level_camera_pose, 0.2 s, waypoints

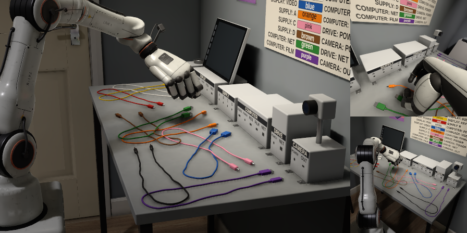R 38 451 1598, 29 91 29, 72 -1 -69, 10, tips 24 44 155, 25 89 157, 9 62 106, -14 57 94, -30 56 85. Base. Camera 1327, 0 31 95, 100 1 0
R509613650529591529572499431010t500500500i500500500m500500500r500500500l500500500 B500500500

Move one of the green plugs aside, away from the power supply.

R508615661529591530572499431010t501501500l501500500
